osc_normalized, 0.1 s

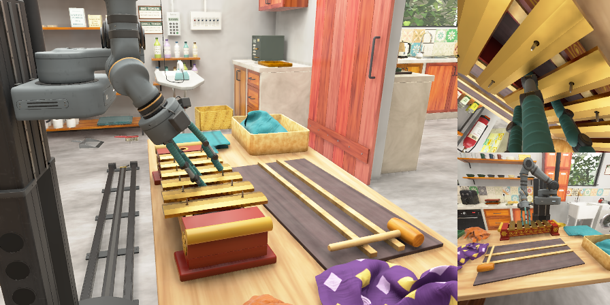R 399 -202 112, 54 7 -84, -84 -6 -55, 58. Base. Camera 326 -1002 440, 15 94 -32, 99 -16 0

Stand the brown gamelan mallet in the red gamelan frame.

[0.000, 0.002, 0.021, 0.000, 0.000, 0.000, -0.09, 0.000, 0.000, 0.000]
